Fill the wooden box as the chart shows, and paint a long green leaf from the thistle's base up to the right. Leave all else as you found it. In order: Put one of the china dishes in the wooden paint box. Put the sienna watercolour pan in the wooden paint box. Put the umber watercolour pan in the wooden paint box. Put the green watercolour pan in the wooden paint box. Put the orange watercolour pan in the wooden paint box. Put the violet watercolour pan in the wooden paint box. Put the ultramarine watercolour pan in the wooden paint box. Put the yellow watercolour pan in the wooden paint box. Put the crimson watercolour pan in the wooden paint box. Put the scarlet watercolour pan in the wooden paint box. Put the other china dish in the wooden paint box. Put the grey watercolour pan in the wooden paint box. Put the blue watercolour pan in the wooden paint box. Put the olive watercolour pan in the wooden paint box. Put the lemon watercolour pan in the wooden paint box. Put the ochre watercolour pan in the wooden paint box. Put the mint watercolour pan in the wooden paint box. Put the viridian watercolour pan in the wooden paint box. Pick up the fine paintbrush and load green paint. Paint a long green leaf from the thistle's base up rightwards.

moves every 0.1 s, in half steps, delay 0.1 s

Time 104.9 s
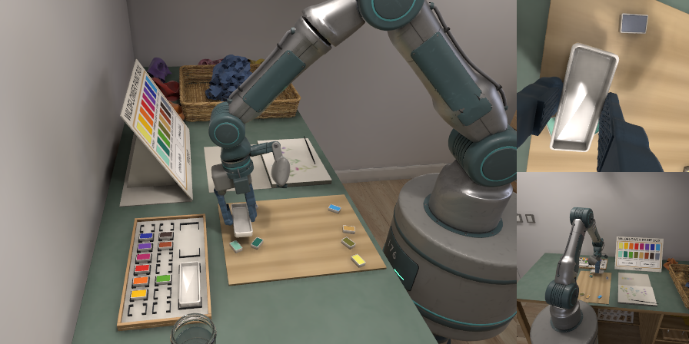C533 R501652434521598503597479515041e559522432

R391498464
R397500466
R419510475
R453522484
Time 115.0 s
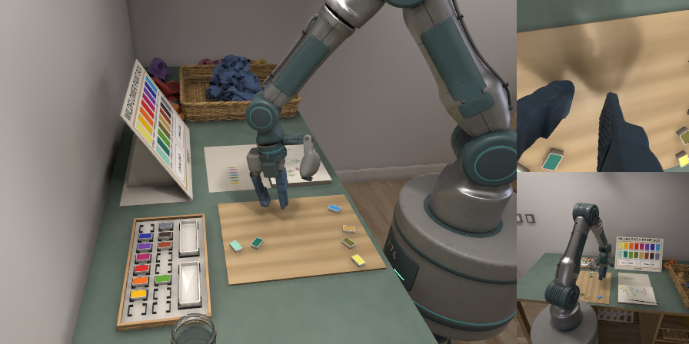C533 R527652449522597493594477473030e568515442

R616498524501518497500
R615498523501520497500
R610500522499518498500
R598504520499516498500
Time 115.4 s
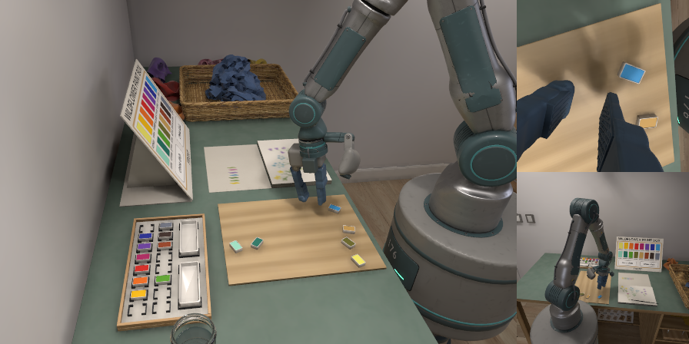C533 R552652454522597490589476460030e581507446

R565514512501510497500
R533524506501506497500
R511518502
R504504499502500499500
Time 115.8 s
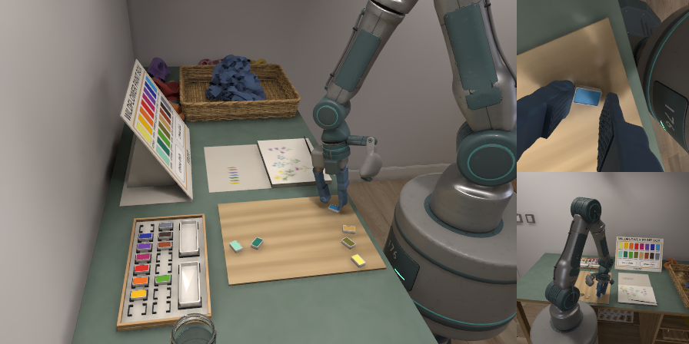C533 R564656456522597487585475454030e585506449

hold
R502498499
hold
hold
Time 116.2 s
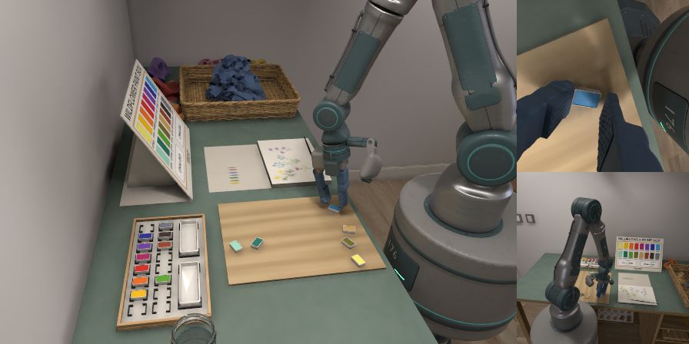C533 R564656457522597488585475454030e585506449

hold
R500500500
hold
hold
hold
